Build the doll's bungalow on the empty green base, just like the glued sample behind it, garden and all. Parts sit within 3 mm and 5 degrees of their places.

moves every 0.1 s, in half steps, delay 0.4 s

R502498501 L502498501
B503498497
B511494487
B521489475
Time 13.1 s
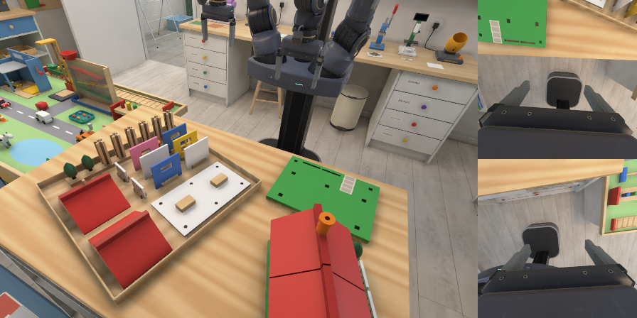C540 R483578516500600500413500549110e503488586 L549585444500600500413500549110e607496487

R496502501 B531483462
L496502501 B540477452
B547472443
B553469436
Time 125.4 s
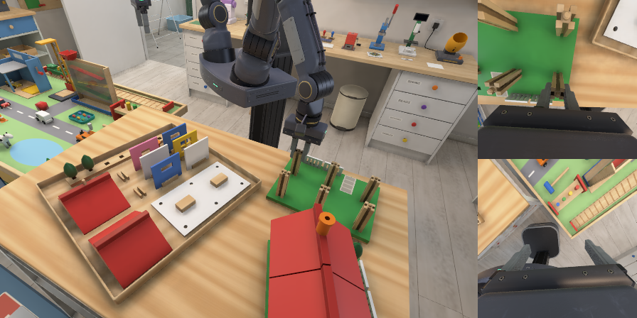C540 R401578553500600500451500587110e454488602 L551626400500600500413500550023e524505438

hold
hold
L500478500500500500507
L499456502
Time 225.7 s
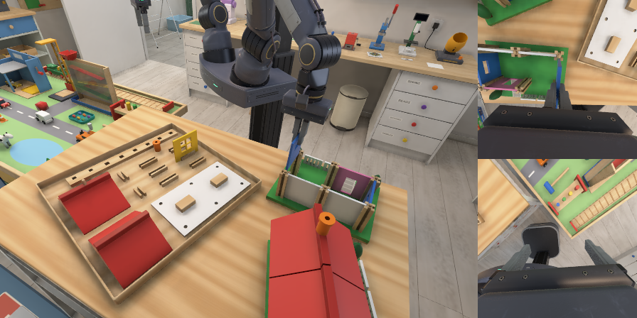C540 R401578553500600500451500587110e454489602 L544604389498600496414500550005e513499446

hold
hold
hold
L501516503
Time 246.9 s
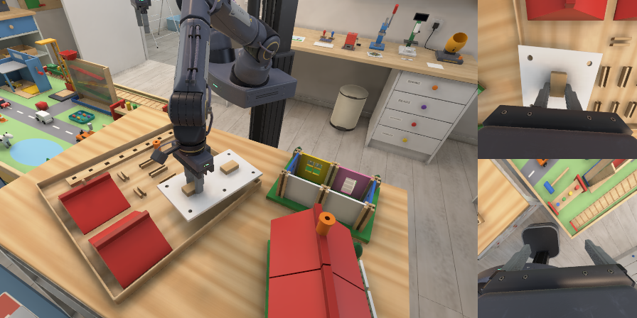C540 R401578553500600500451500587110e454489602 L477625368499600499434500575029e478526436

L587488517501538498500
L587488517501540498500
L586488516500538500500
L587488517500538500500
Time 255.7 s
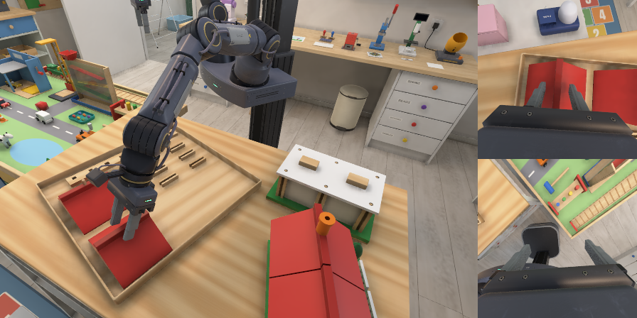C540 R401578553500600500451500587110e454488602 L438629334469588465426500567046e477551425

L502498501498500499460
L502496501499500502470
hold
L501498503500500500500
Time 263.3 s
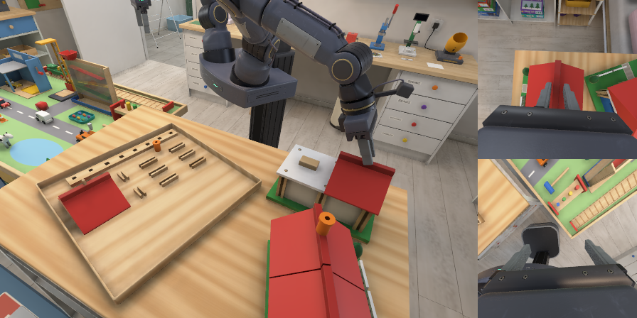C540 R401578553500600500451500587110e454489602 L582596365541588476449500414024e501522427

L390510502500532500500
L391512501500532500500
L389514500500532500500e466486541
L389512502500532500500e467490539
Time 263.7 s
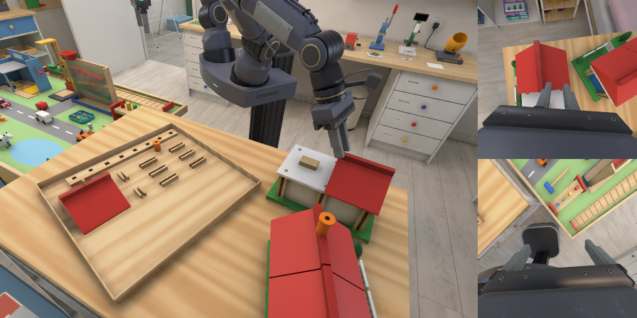C540 R401578553500600500451500587110e454488602 L562593365535588468433500426024e492515436

L389512502500532500500e472492536
L391512501499532502500e478492532
L391514501501530503500e479496528
L389512502500532500500
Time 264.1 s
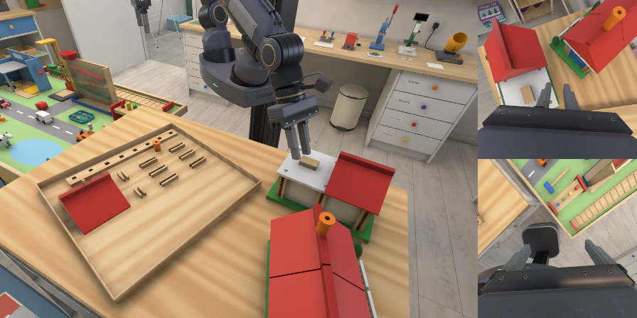C540 R401578553500600500451500587110e454488602 L538596365527588461417500444024e485510446

L390512502500532500500
L388514504500532500500
L391512501500532500500
L389512502499532502500
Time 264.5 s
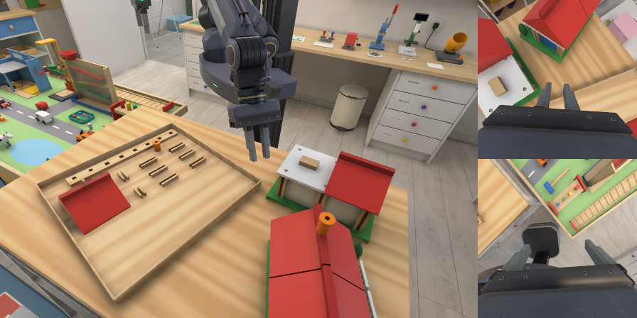C540 R401578553500600500451500587110e454488602 L514599365517588456406500465024e479509453

L389512502499532502500e479512510
L390512502500532500500
L390512502500532500500
L388512504502532501500
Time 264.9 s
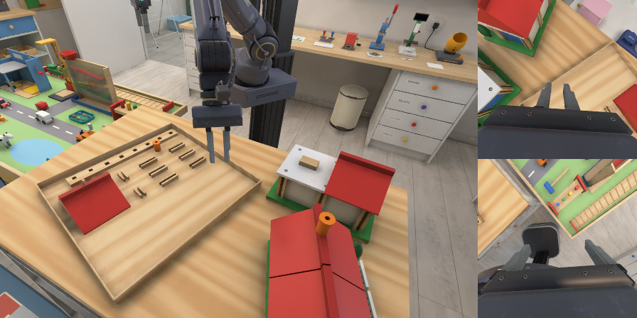C540 R401578553500600500451500587110e454489602 L490602365506588453401501488024e475509458

L392512503502532501500
L392512503499532502500
L388514504499532502500
L390512504499532502500e473534492
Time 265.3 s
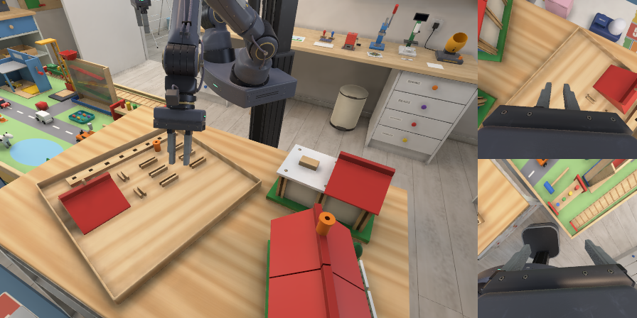C540 R401578553500600500451500587110e454489602 L465605365495588453401501512024e471512459

L392512505500532500500
L392512503500532500500
L390512504499532502500
L401510504499530502500
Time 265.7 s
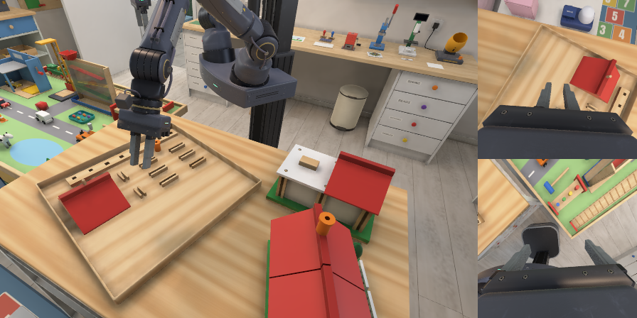C540 R401578553500600500451500587110e454489602 L441608365484588456406500535024e467517458

L409510503500526500500
L428518504500522500500
L447526504499516502500
L476526502499508502500
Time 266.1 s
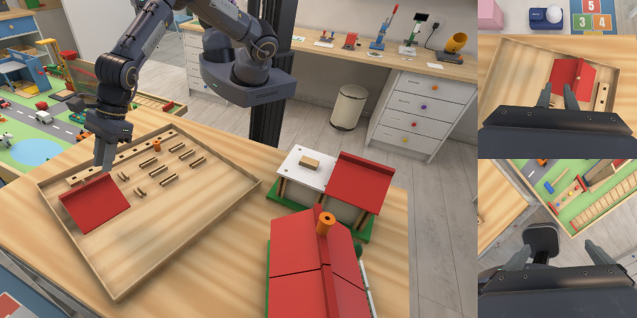C540 R401578553500600500451500587110e454488602 L418611366474588461417500556024e461525455

L491522501
L500514500
hold
hold
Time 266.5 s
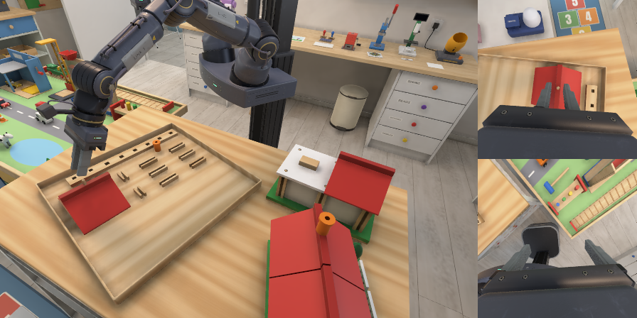C540 R401578553500600500451500587110e454488602 L404616367469588465426500567024e459535451

hold
hold
hold
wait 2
L502512501
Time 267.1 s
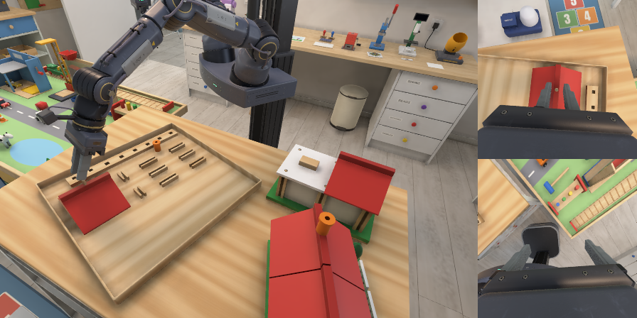C540 R401578553500600500451500587110e454488602 L403619366468588465426500568024e458537450

L502528501
L502538501
L502538501
L502532501
L502520501
L501510503
hold
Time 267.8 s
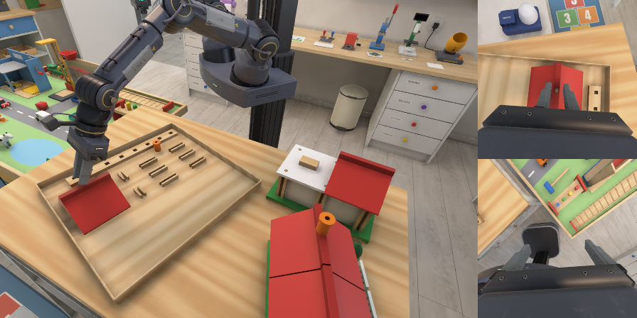C540 R401578553500600500451500587110e454488602 L403624366468588465426500568024e458540449

hold
hold
hold
hold
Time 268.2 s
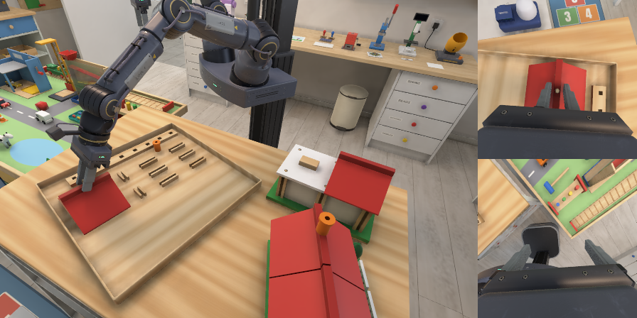C540 R401578553500600500451500587110e454488602 L403629366468588465426500568024e457543448

L503498499
hold
L504498501
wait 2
L500498500500500500476
hold
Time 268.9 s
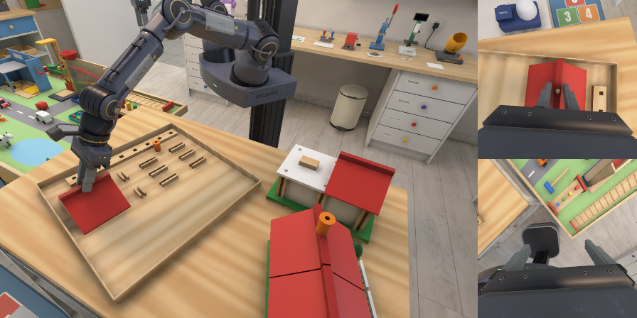C540 R401578553500600500451500587110e454488602 L403629366468588465426500568024e457543448

L502498501
hold
hold
hold
hold
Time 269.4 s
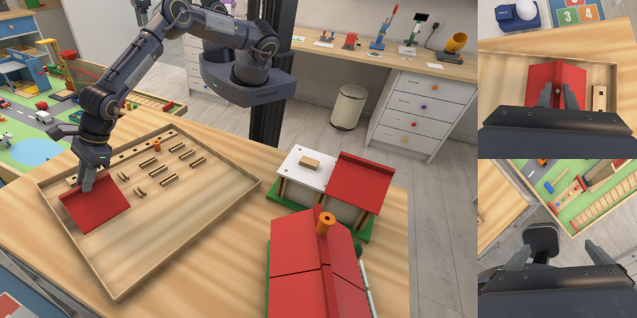C540 R401578553500600500451500587110e454488602 L403629366468588465426500568024e457543448

hold
L502480501e498496506
L506458502e500482511
L518434502499494502500e506458519
L538426506499488502500
L568434506500478500500
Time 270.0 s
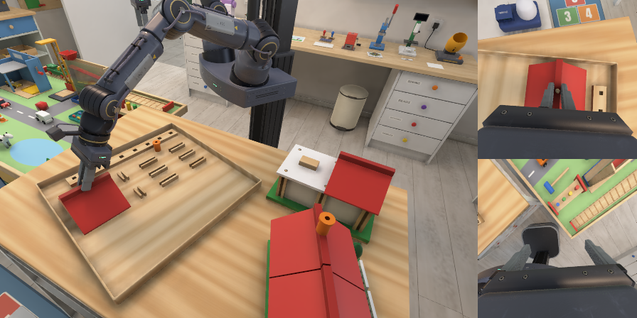C540 R401578553500600500451500587110e454488602 L403629366468588465426500568014e457543448

L595452509500468500500
L608464508500464500500
L608466508500464500500
L612464509500462500500e512458536
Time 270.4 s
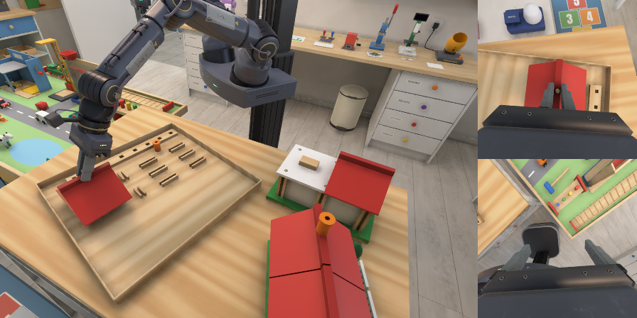C540 R401578553500600500451500587110e454489602 L407618366469588464423500564013e458535452

L611464511500462500500
L611464511501462498500
L612464509500464500500
L609466510500464500500
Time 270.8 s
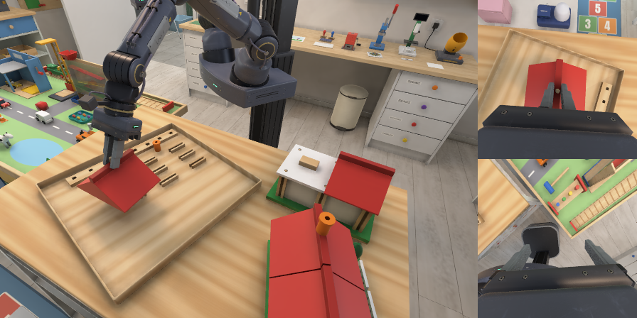C540 R401578553500600500451500587110e454489602 L428610368479588458410500544013e463521459

L609466510498464499500
L609464510499464497500e503486520
L611464511500462500500e501490515
L611464511500462500500
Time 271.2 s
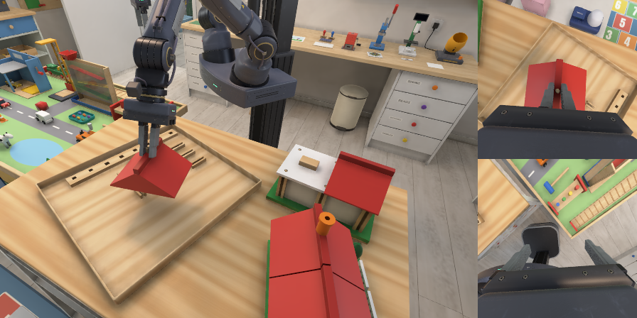C540 R401578553500600500451500587110e454489602 L451603370491588454402499518013e466513465

L611464511498462499500
L608464512500464500500
L610464513500464500500
L610466513501464498500
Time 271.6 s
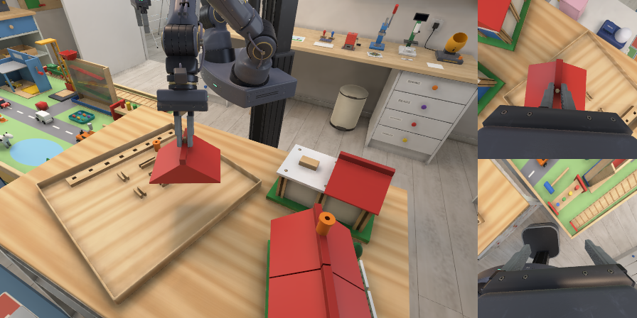C540 R401578553500600500451500587110e454488602 L475596372504588453400500491013e468509470

L610466513499462497500e500506487
L608466512498464499500e502506482
L608464514500464500500
L608464514500464500500
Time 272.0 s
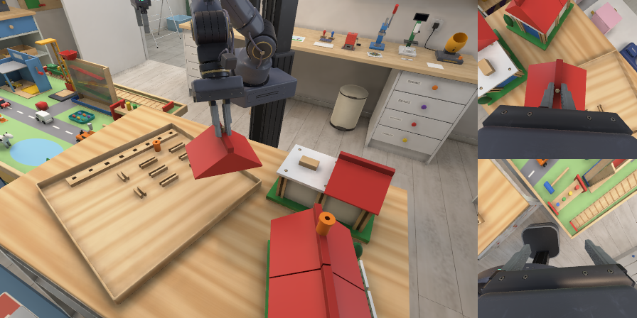C540 R401578553500600500451500587110e454488602 L498589375516588456407499464013e471506470

L608464514500464500500
L610466515500464500500
L608468514498464499500
L595484514498466499500
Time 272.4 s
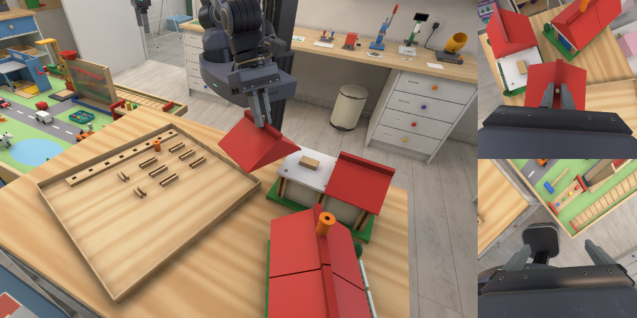C540 R401578553500600500451500587110e454488602 L521582377528588463420500440013e472506466

L581504513501472498500
L550538508501484498500e508522460
L516564504e498524470
L499568502
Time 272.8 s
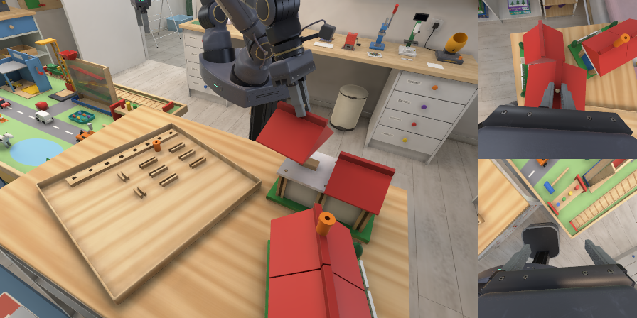C540 R401578553500600500451500587110e454488602 L544576380537588471439500421013e477506459

L499562504
L502552501501500503500
L509540499
L509528499
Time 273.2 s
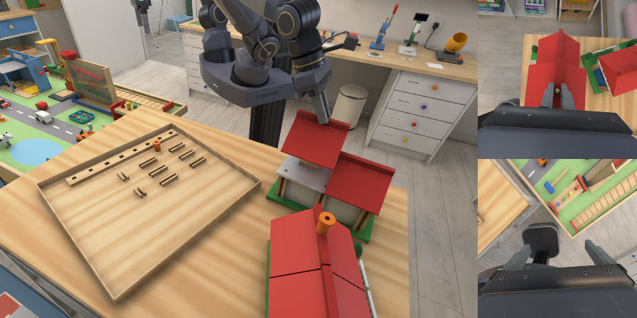C540 R401578553500600500451500587110e454488602 L555583381541588476450500413014e480510450

hold
hold
hold
hold
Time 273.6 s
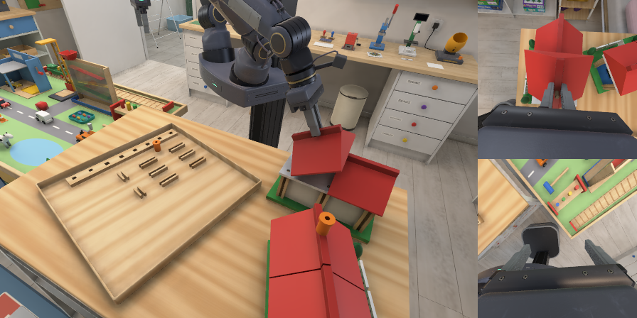C540 R400578554500600500451500587110e454488602 L553591382541588476450500414014e479512448

L515522495
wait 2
L517526494
L518528492499500502500
hold
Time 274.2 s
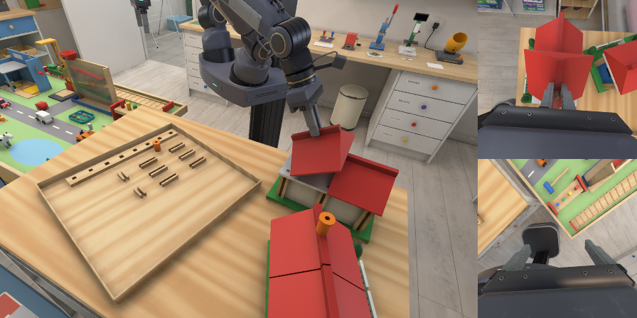C540 R400578554500600500451500587110e454488602 L553591382541588476450500414014e479512448

L515522495
L515520495500500500500
hold
hold
hold
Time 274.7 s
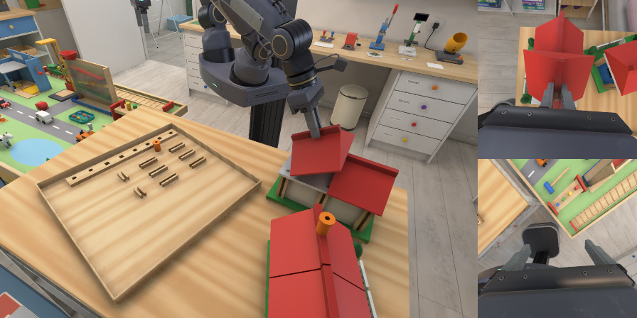C540 R401578554500600500451500587110e454488602 L554592382540588476450499414014e480512447

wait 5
L512508496499500502500
L510496497
L510486497499502502500
L504478499499502502500
L492482505503502510500
L481488510508500518500
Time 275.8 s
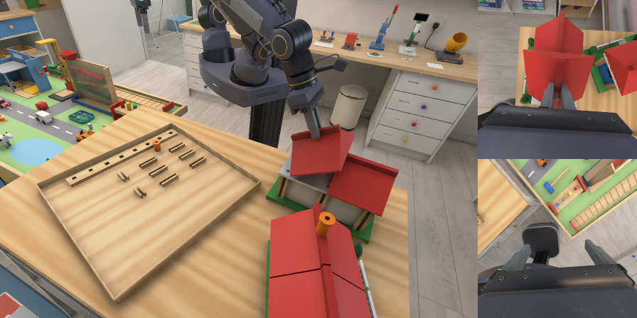C540 R401578553500600500451500587110e454488602 L554592382540588476450499414014e480512448

L480500514514500524500
L483506513516500527500
L488510510517500530500
L493512506517500530500
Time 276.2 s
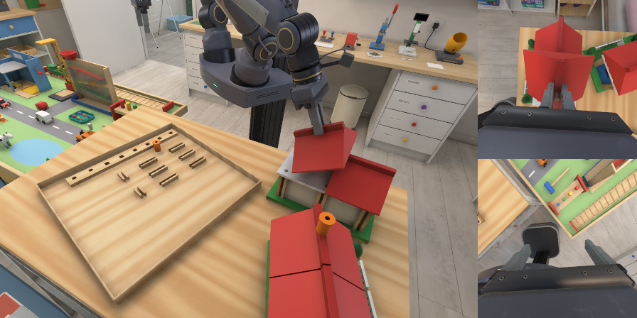C540 R401578553500600500451500587110e454488602 L554589382537590477449498414014e483509449

L504518501517500530500e554510458
L510522495516500527500
L518522492514502526500
L521518490513500524500
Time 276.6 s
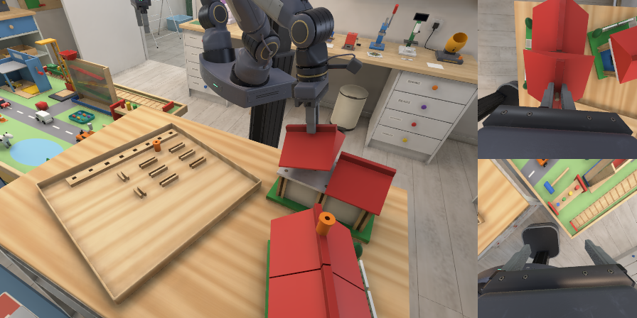C540 R401578553500600500451500587110e454488602 L550590384518598488449498414014e492506446

L517510495508500514500
hold
hold
hold
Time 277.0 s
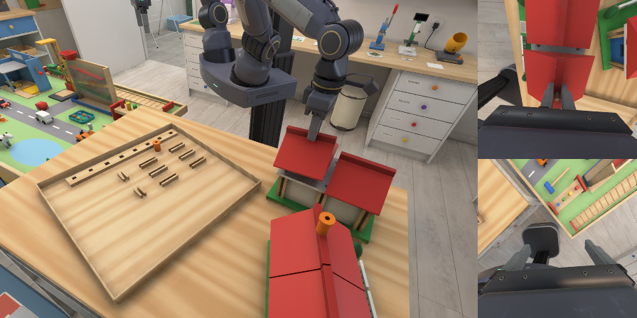C540 R401578553500600500451500587110e454489602 L552595383497600500449498414014e504509437

hold
hold
hold
L501498503499500502500
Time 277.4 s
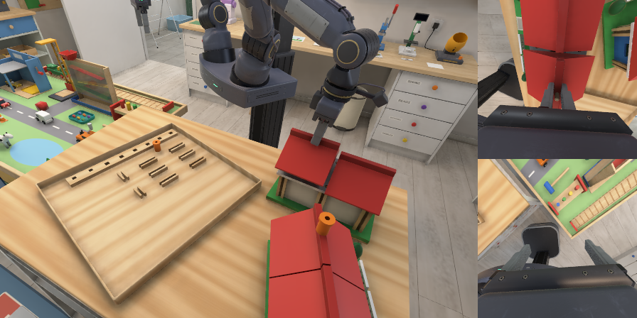C540 R401578553500600500451500587110e454488602 L554597382491600504449498414013e508512433

hold
hold
hold
hold
hold
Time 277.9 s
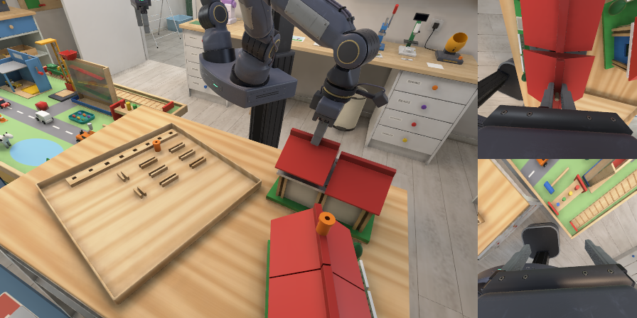C540 R401578553500600500451500587110e454488602 L554597382490599503449498414013e508512433

hold
L505496504503498499500
L508496503503498497500
L506500502
L504502501
L501504503
L501504503
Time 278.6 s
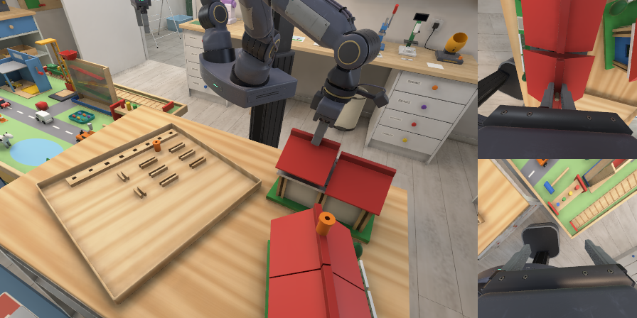C540 R401578553500600500451500587110e454488602 L554597382491599505450499413013e508512432

L501508503
L501512503
L499514504
L499512504
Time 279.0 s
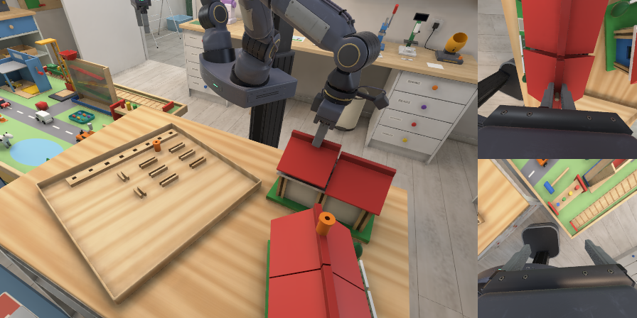C540 R401578553500600500451500587110e454488602 L555599382492600505450500413013e508513431

L501506504
L501500503
hold
hold
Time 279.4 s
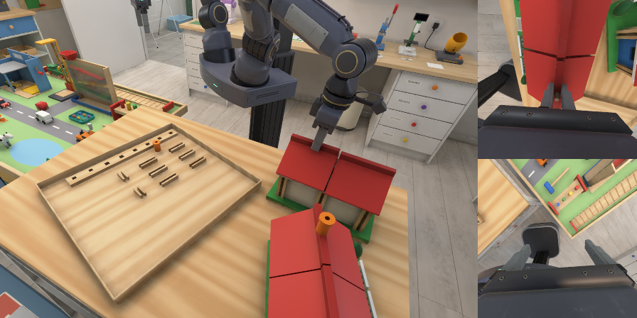C540 R401578553500600500451500587110e454488602 L555602382492600505450500413013e508514430

L499500504500500500510
hold
hold
hold
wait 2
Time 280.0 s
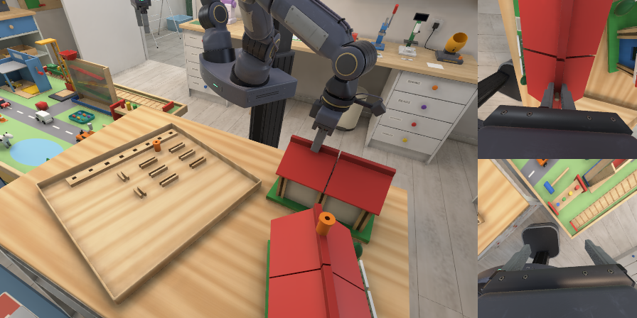C540 R401578553500600500451500587110e454488602 L555603382491600505450500413013e508515430

L504478501500500500518
L499458504
L474448512
L444454524498500499500e466462547
L417478534499500497500
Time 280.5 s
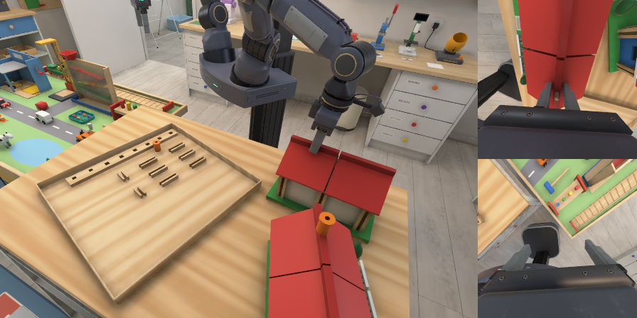C540 R401578553500600500451500587110e454489602 L555603382491600505450500413023e508515430

L404506541
L397522543499500497500
L399526542e440488553
L399528542e437496549
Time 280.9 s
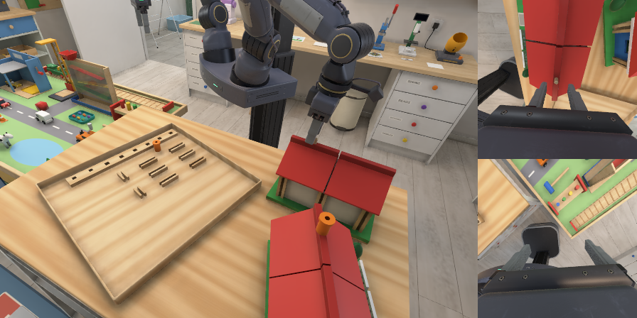C540 R401578553500600500451500587110e454489602 L549594384492600504450500413041e505509437

L399532542499498497500
L402532541
L399532542
L399534544501500498500
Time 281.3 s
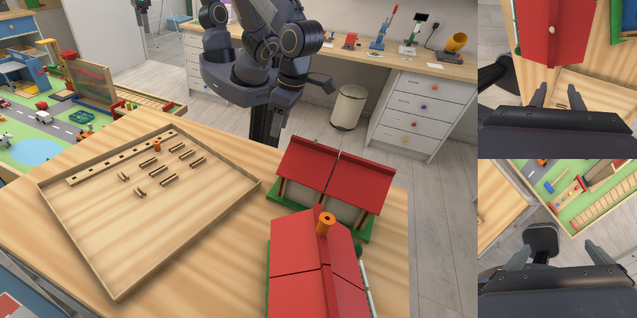C540 R401578553500600500451500587110e454489602 L528597393494600503450500413041e493504449

L399534544499500497500
L399532542
L400532540498500499500e448524549
L400532540e445530550
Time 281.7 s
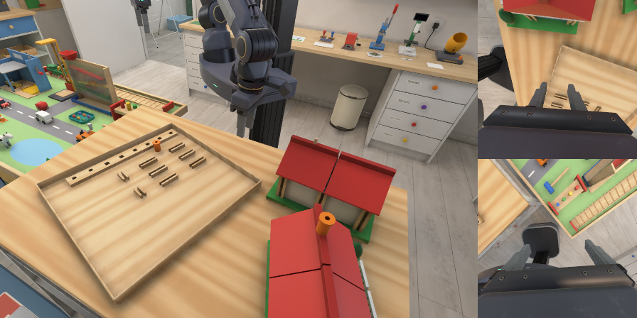C540 R401578553500600500451500587110e454489602 L506604401495600503451500413041e480504459

L398534541
L400532540499500497500
L402532541
L400532540
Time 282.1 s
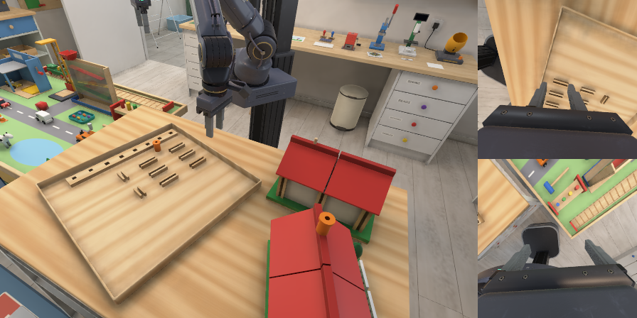C540 R401578553500600500451500587110e454488602 L484612410497600502451500413041e469508470

L400532540500500500500
L405530538498500499500e465544545
L412530536498500499500e468546541
L432532528
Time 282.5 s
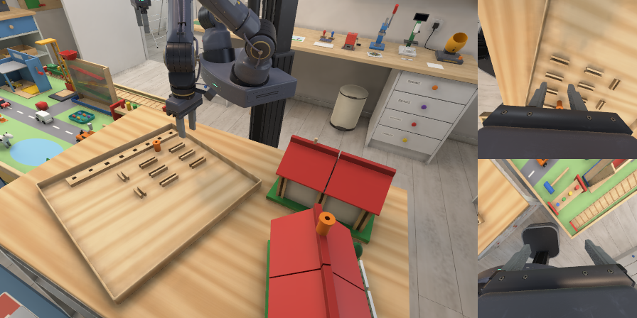C540 R401578553500600500451500587110e454488602 L462619418499600501451501413041e459515481

L453534519500500500500
L475532510
L492528504
L502514501
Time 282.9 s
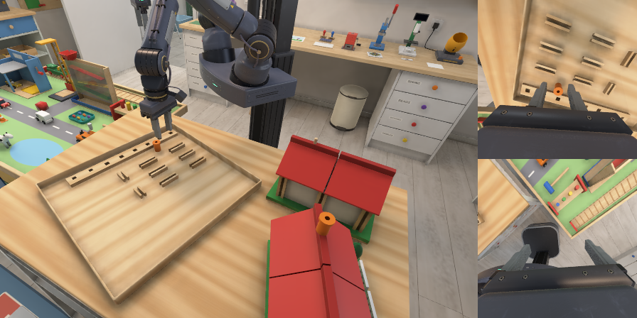C540 R401578553500600500451500587110e454488602 L441626427500600500451500413041e451524491

hold
L502498501
hold
hold
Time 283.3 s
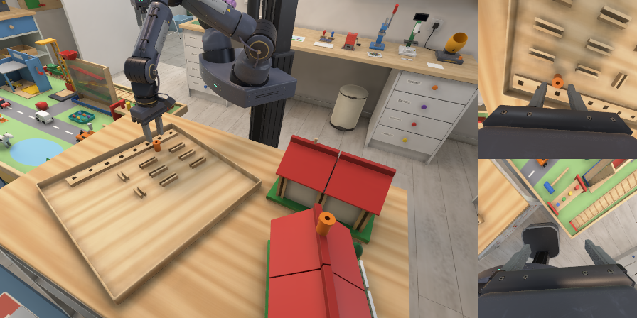C540 R401578553500600500451500587110e454489602 L434633429501600500451501413041e448530492

hold
L503500499
L501500498
L501498498
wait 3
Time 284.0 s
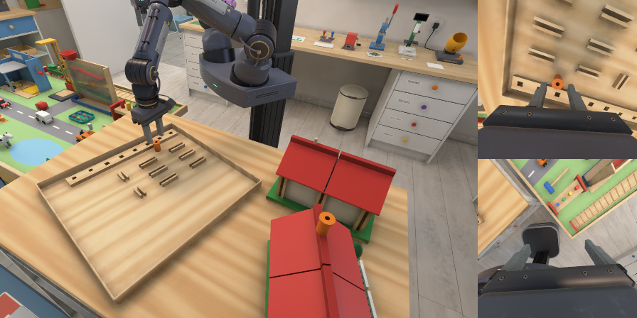C540 R401578553500600500451500587110e454489602 L434634429500600500451500413041e448530492

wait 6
L502510501
L502522501
L502530501
L503528499
L502524501
